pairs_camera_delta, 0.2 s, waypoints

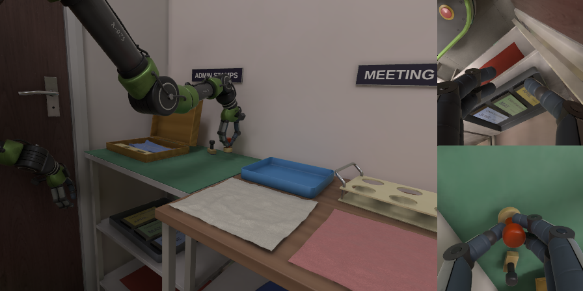R 41 -13 1013, -9 98 18, -80 3 -60, 5, tips 0 -12 145, 12 11 146, -12 9 147. L -569 211 946, 17 88 44, -16 -41 90, 36, tips 0 27 145, 12 -26 147, -12 -26 146. Camera 1052, 5 -98 -21

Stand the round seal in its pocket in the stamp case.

R: position x=-54 y=-15 z=+4 rotation rx=-0.1 ry=+0.0 rz=+0.1 grip=-5 thumb thumb_x=+0 thumb_y=+12 thumb_z=-5 index index_x=+0 index_y=-10 index_z=-4 middle middle_x=+0 middle_y=-11 middle_z=-5 | L: position x=+0 y=+0 z=+0 grip=+1 thumb thumb_x=+0 thumb_y=+0 thumb_z=+0 index index_x=+0 index_y=+0 index_z=+0 middle middle_x=+0 middle_y=+0 middle_z=+0
